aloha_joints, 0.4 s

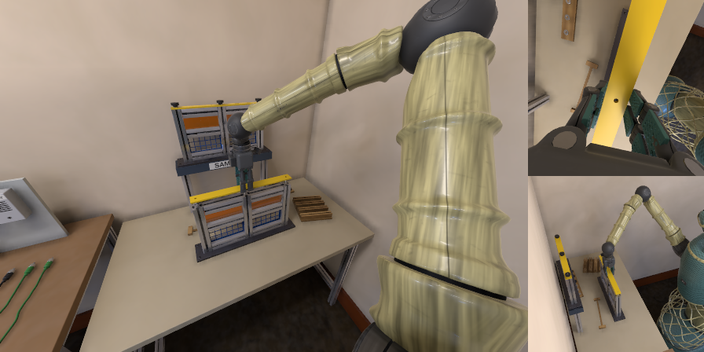R joints 154 33 21 110 135 62 -51, 676 -285 298, 0 -1 -100, -99 12 0, 38. Torso joints 555. Base. Head -31 30. Camera 128 -47 679, 74 -44 -50, -51 -86 0
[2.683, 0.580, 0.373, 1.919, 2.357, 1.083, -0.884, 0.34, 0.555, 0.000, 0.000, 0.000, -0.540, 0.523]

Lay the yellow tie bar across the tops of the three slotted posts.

[2.671, 0.581, 0.369, 1.928, 2.344, 1.064, -0.876, 0.24, 0.555, 0.000, 0.000, 0.000, -0.539, 0.524]
